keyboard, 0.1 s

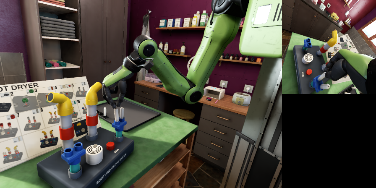R -78 203 518, 5 99 16, -99 7 -15, 0, tips 15 39 124, 24 52 126, 7 53 125, -10 40 66. Base. Camera 431, 2 30 96, 100 -7 0

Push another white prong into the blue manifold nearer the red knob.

> d1 f2 w1 thumb 0 1 0
